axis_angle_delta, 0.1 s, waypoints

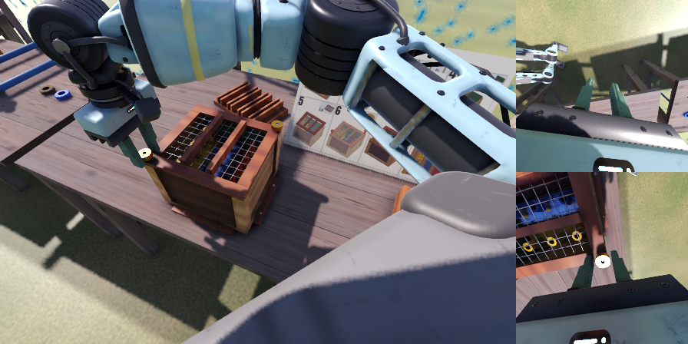R 550 8 163, -1 1 -100, -63 78 1, 33. L 469 384 315, 0 -1 -100, 97 22 0, 30. Base. Head -29 52. Camera 189 -36 478, 55 -30 -78, -48 -88 0

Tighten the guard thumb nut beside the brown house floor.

right position: -0.1 0.1 -0.1; rotation: 0.00 0.01 -1.00 3.1
left position: 0.0 -0.1 0.0
base: 0.0 0.0 0.0
head: 0.7 0.0
